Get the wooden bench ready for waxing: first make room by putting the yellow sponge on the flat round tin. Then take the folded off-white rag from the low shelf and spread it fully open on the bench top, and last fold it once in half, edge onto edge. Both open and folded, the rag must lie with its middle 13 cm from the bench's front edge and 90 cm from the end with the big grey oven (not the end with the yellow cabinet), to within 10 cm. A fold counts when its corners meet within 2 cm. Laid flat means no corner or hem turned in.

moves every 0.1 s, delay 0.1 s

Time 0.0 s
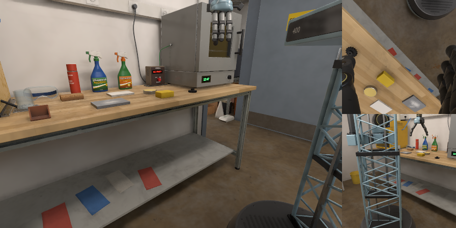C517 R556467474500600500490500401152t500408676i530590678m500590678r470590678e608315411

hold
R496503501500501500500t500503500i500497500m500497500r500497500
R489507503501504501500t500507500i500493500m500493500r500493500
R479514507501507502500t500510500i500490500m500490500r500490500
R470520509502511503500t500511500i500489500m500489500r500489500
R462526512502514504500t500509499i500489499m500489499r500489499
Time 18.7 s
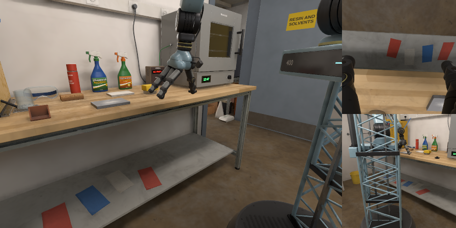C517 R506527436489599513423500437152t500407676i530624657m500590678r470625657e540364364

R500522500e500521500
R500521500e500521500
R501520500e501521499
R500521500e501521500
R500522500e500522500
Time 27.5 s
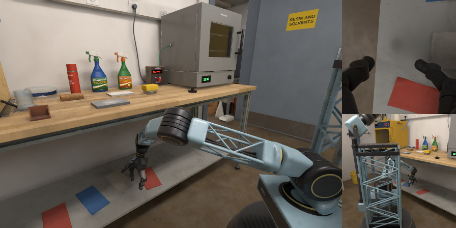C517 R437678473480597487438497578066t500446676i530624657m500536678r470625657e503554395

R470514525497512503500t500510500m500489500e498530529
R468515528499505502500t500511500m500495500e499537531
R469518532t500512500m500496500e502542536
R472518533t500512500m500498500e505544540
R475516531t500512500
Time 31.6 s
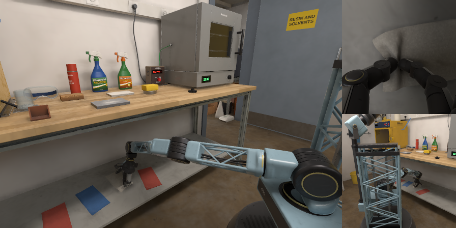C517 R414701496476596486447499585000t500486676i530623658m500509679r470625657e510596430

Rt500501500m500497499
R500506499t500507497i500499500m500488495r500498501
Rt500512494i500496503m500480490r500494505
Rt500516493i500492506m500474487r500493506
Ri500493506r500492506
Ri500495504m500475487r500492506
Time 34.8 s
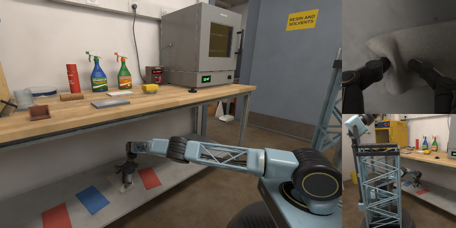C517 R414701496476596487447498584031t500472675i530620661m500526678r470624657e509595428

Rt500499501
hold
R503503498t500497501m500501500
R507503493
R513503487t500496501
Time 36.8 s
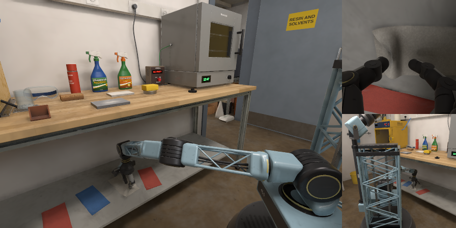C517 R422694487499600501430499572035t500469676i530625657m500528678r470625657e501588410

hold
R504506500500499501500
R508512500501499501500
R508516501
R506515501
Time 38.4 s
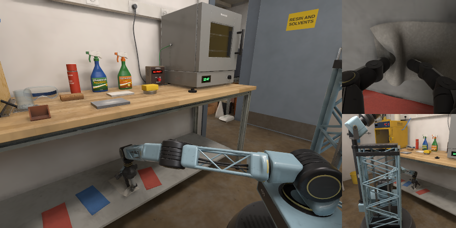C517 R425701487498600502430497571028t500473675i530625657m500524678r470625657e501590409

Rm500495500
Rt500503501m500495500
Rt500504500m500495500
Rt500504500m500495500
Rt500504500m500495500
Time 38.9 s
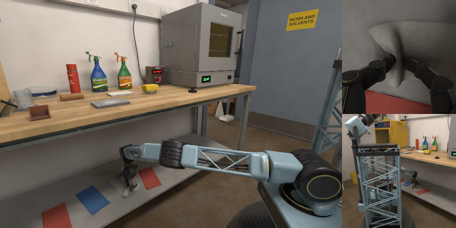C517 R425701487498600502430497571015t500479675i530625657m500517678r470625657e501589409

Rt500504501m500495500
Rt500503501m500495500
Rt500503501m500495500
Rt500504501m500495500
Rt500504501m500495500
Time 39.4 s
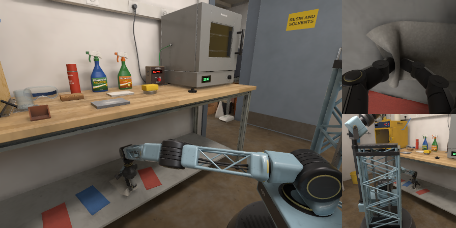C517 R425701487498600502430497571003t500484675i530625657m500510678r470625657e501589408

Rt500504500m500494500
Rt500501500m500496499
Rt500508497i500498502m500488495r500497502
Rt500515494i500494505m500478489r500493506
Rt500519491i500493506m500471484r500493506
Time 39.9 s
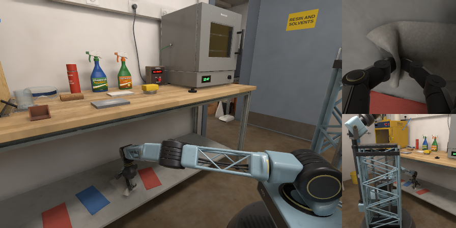C517 R425701487498600502430497571000t500486676i530623658m500508679r470622659e501589408

Rt500519491i500492506r500492506
Ri500492506r500492506
Ri500492506r500492506
Ri500492505r500492505
Ri500492505r500492505
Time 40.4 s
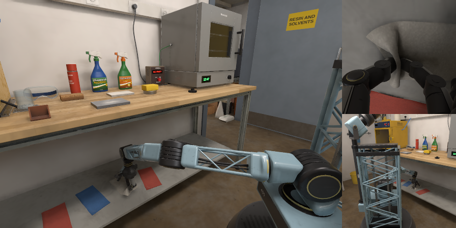C517 R425701487498600502430497571000t500486676i530613667m500508679r470612667e501589408

R500500500t500516493i500492505m500476487r500492505
R500492500t500514494i500492505m500479489r500492505
R500483499t500512495i500492505m500481491r500492505
R500474499t500511496i500493503m500482492r500494503
R500475500i500496502m500483493e498486495
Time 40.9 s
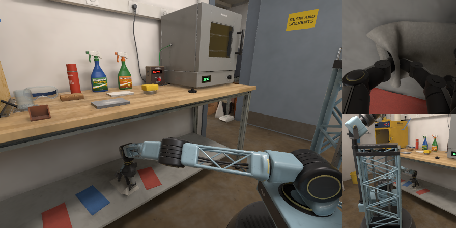C517 R425697487498600502430497571000t500486676i530601674m500509679r470600674e501587408

R500480501t500510496i500497501m500484493
R500489500i500497501m500485493r500498500
R500494500t500509496r500498501
R500498500r500497501
Rm500486494
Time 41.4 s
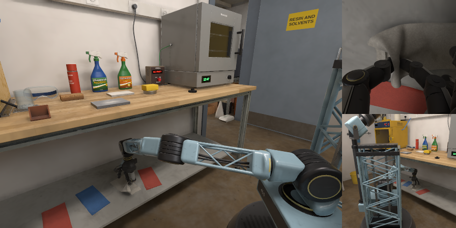C517 R425690487498600502430497571000t500486676i530595676m500509679r470596676e500581406

hold
R503501497
R508502491500501500500
R513503483499503500500
R519504478499504499500t500509497
R523505474500504499500
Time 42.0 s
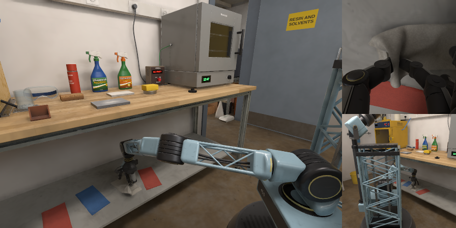C517 R428690484498600502431497572000t500486676i530595676m500509679r470594677e500578401

R524506472500504499500e496485465
R523506472499505499500e497489468
R522508475499504499500e499490472
R520509476
R518510478500501499500
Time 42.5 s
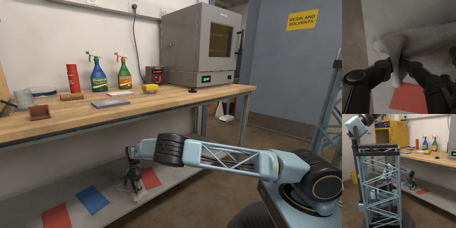C517 R440694471498600501437498577000t500486677i530595676m500509679r470594677e498571385

R515509482
R511508486
R507505491
hold
hold
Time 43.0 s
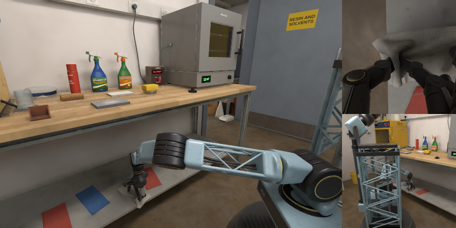C517 R447698462499600501437498578000t500486677i530595676m500509679r470594677e498567378

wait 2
Rm500487494r500501500
Rt500504498i500508496m500493496r500509496
Rt500497499i500520489m500503498r500520489
Rt500492499i500522487m500511499r500523486
Rt500491499i500520486m500512499
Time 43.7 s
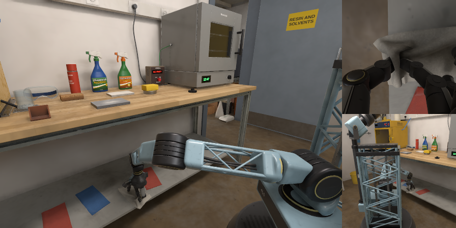C517 R447698462499600501437499578001t500485676i530607670m500510678r470606671e498567378

Rt500492500i500514489r500514489
Rt500496500m500505500
hold
hold
hold
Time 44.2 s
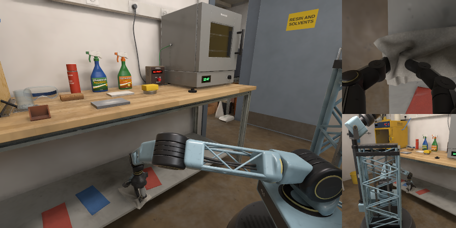C517 R447698462499600501437499578021t500477676i530624657m500521678r470624658e498567378

R500493500t500496500m500504500r500501499
R499485501t500492500m500508500
R496476505t500489500m500511500
R491476510t500490500m500509500e501494505
R482485521e499508518
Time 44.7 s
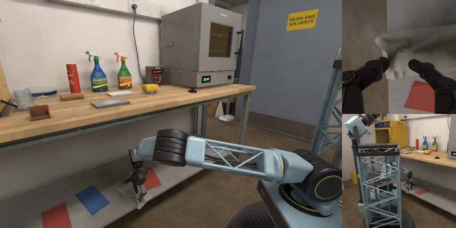C517 R445690464499600501438498578039t500468676i530624657m500530678r470625657e499563378

R474497530e498522530
R472505536
R471505535
R474504532
R479504526
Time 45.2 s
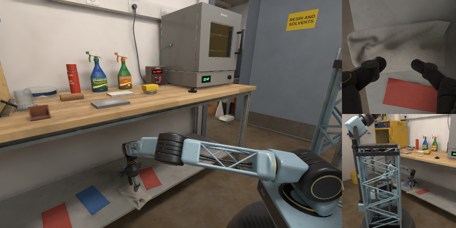C517 R433690479500600501437499578045t500465676i530624657m500533678r470625657e499574392

R485502518
R490502512
R495500506
R499501503
hold
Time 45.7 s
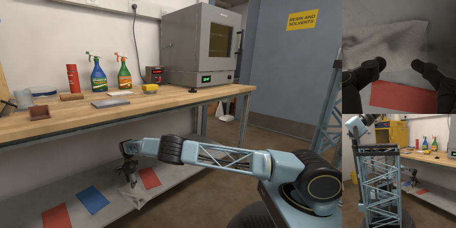C517 R427691486500600501437499578045t500465676i530624657m500533678r470625657e500582405

hold
R498504504500498500500
R496509508499496500500
R495516514499495499500
R494518516499494499500
R496519513499495499500
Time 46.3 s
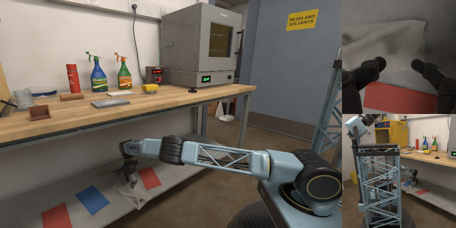C517 R425695490500600500433500574045t500465676i530624657m500533678r470625657e503589414

R498515508499496500500
R498511504
R499509502
hold
Rm500501501
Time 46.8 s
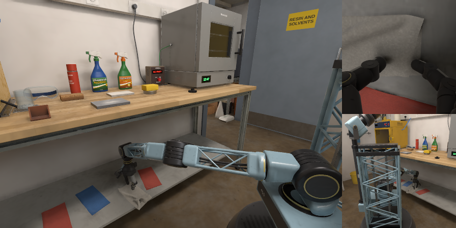C517 R424701493501600499430501571044t500464676i530624657m500532677r470625657e505595420

hold
Rm500502501
Rt500501500
R501504499
Rm500503501
R501505500
hold
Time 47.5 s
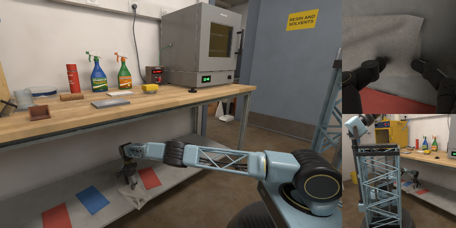C517 R424701493501600500430501571044t500465676i530624657m500532678r470625657e505595419

hold
R502505498t500501500m500501501
R504505496t500505500m500496501
R505505495e496499489
R505505495
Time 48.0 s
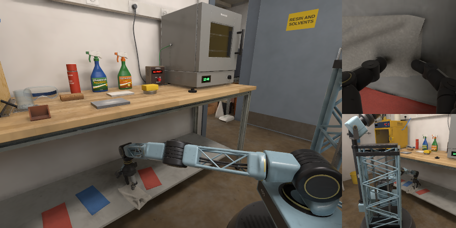C517 R425702492500600500430501571043t500466675i530624657m500532678r470625657e504594418

R505505495t500504500m500496500
R505505495t500503501m500496501
R505505495t500503501m500496501
R506505495t500503501m500496501
R506505495t500503501m500496501
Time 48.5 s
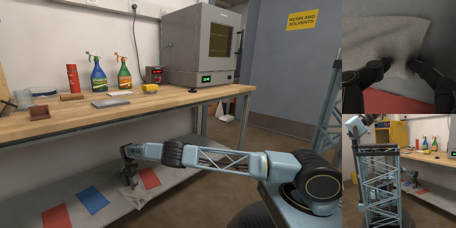C517 R426702490500600500430501571028t500474675i530624657m500525678r470625657e503592414

R505505495t500503501m500496501
R503505496t500503501m500496500
Rt500503501m500495500
Rt500503501m500496500
R501505499t500503501m500496501
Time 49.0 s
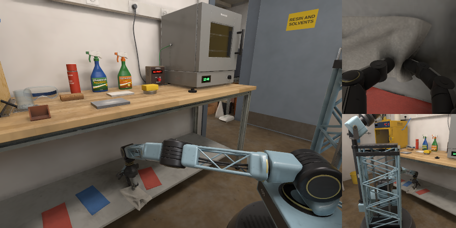C517 R428702489501600500430501571015t500480675i530624657m500518678r470625657e502590411

Rt500503501m500496501
Rt500504500m500496500
Rt500504500m500495500
Rt500504500m500495500
hold
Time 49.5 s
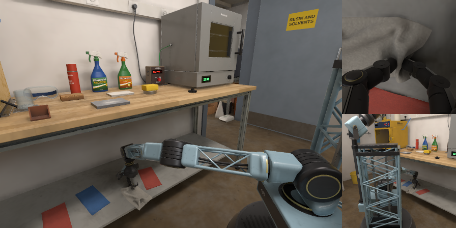C517 R428701489501600499430501571004t500485675i530624657m500512678r470625657e502590411

Rt500498501m500496501
Rt500501500m500498499
Rt500507497i500496503m500488495r500496504
Rt500514494i500493506m500479489r500493506
Rt500517492i500493506m500474486r500493506
Ri500492506r500492506
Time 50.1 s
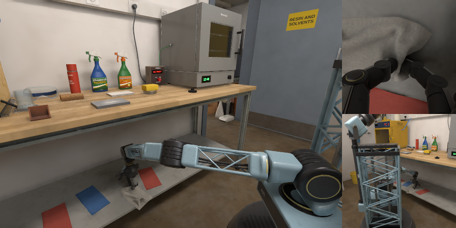C517 R428702489501600499430501571000t500487675i530619662m500509678r470619662e502590411

R501503499t500515494i500492506m500477489r500492506
R503498497t500513495i500492506m500479490r500492506
R505492495t500512495i500492505m500481491r500492505
R506485494t500511496i500492505m500482492r500492505
R507480493i500492505m500483492r500492505
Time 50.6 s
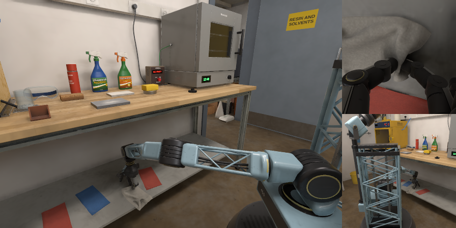C517 R429700487501600499430501571000t500487675i530609669m500510678r470609669e501588409

R507479492i500492505r500492505
R506481493t500510496i500492504m500484493r500492504e497483487
R504486495r500495502e498490489
R503491497r500497501
Ri500496501r500496502
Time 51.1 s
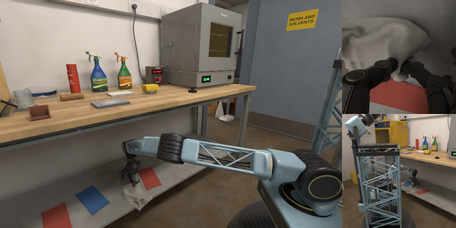C517 R433691484501600499430501571000t500487675i530597675m500510678r470598675e500578401

Ri500497501
Rm500485493
hold
Rt500509496
R502498499
R506493495
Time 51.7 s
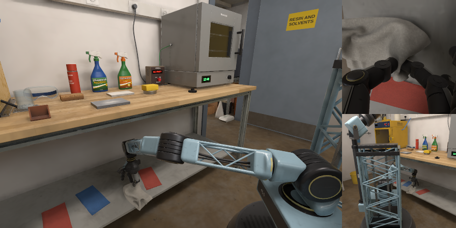C517 R433690484501600499430501571000t500487675i530594676m500510678r470595677e500578401

R511487489
R517480483
R521475478
R524471475
R526471475e504464466
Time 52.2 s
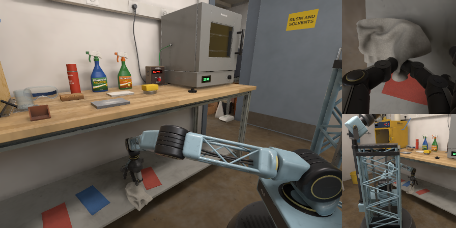C517 R440682477500600500430500571000t500487675i530594676m500510678r470595677e500566392

R530470476e506465467
R532474478500498499500e508466471
R533478483500493499500e509468478
R535484487499486499500e510469486
R540488491499479499500e512468492
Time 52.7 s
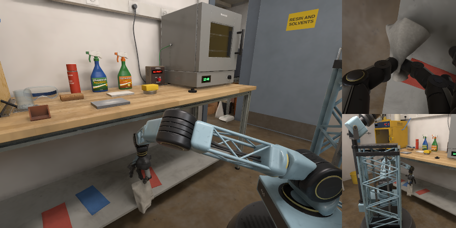C517 R458668466500600500423500564000t500487675i530594676m500510678r470595677e504544375

R546490494500475499500e514466496
R550491495500473499500e516465499
R552491496500472499500e518463503
R553492496500472499500e520463506
R553491496500472499500e522463508
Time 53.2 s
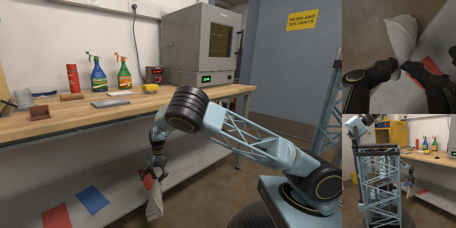C517 R480664463500600500404500527000t500487675i530594676m500510678r470595677e511529375

R554491495500472499500e523465510
R554491496500472499500e524465512
R553491496500472500500e526466515
R552492496500472500500e528467517
R553492496500472499500e529469518
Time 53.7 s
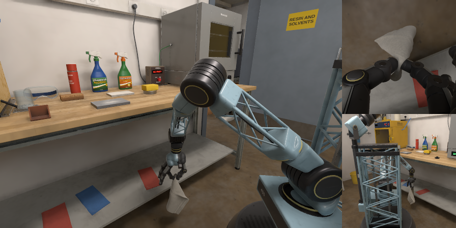C517 R507660462499600500403499478000t500487675i530594676m500510678r470595677e524510381

R550492496500474499500e529471518
R543493497500477499500e527476516
R534494497500482499500e522482513
R524496498500487499500e515488508
R515497499499492500500e508493505
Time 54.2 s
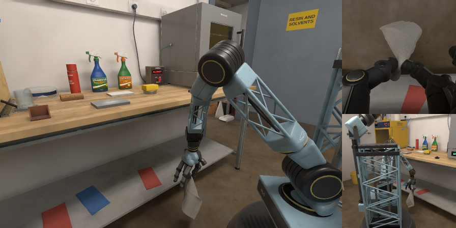C517 R529656460499600501419500441000t500487675i530594676m500510678r470595677e538495390

Re503498502
hold
R499500500500500499500
hold
hold
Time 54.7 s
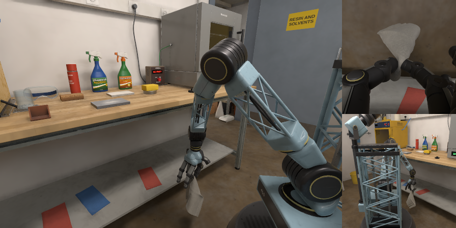C517 R532656460500600500422500437000t500487675i530594676m500510678r470595677e541494391

hold
hold
hold
hold
hold
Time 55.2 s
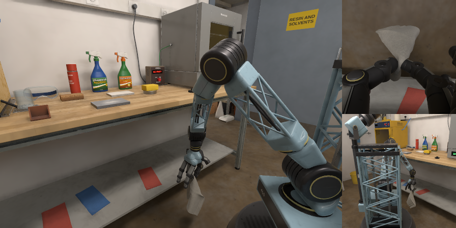C517 R532656460500600500422500437000t500487675i530594676m500510678r470595677e540494391

hold
hold
hold
hold
hold
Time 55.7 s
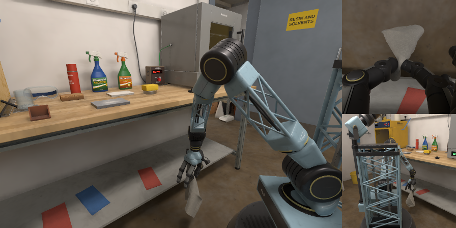C517 R532656460500600500422500437000t500487675i530594676m500510678r470595677e540494391

R500499500
R500496500e501495501
R500493500e501491501
R500489500e500488501
R500486500e500486500
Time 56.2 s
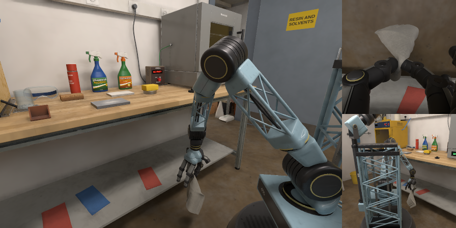C517 R532654460500600500422500437000t500487675i530594676m500510678r470595677e541492391

R500482500e500482500
R500480500e500479500
R500477500e501477499
R500474500e502476497
R500474500e502476497
